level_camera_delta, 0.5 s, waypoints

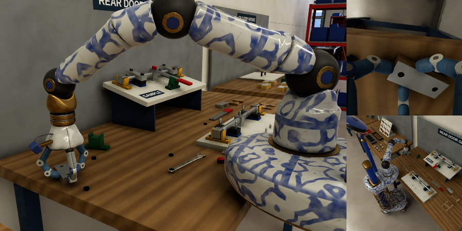R -276 368 719, -1 100 0, -57 -1 82, 37, tips 0 -25 132, 25 12 132, -24 12 132. Base. Camera 376, 0 26 96, 100 0 0

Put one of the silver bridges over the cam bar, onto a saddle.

R502490502500500500485t500507497i486495493m514494493 B500500500
